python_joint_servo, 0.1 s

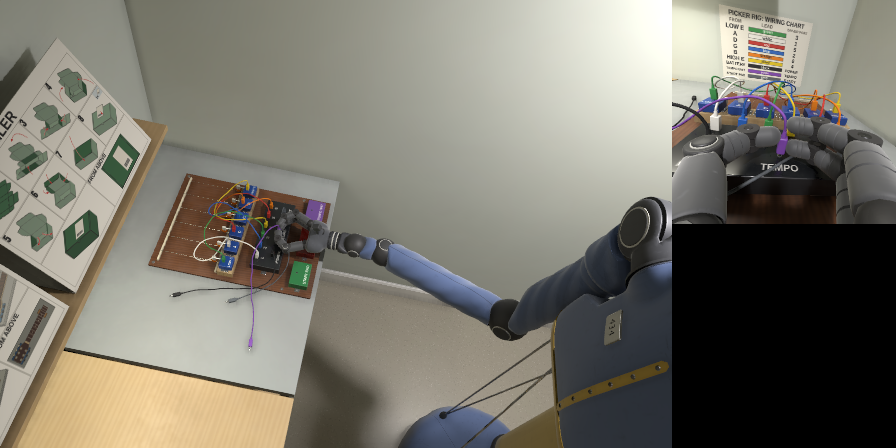R joints 6 2 26 79 -21 -2 82, 897 -488 70, 99 -8 -12, -7 -99 8, 6, tips 0 -16 159, 15 12 160, -15 13 161. Torso joints 935. Base. Camera 726 440 1557, -1 -56 -83, -98 -16 12
arm.servo_j([0.108, 0.037, 0.458, 1.370, -0.372, -0.038, 1.440])
arm.gripper.move(0.006)
arm.move_thumb(0.000, -0.016, 0.159)
arm.move_index(0.015, 0.012, 0.160)
arm.move_middle(-0.015, 0.013, 0.161)
torso.move(0.935)
base.move(0.000, 0.000, 0.000)

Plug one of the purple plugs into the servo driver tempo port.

arm.move_thumb(0.000, -0.018, 0.159)
arm.move_index(0.015, 0.007, 0.160)
arm.move_middle(-0.015, 0.014, 0.160)
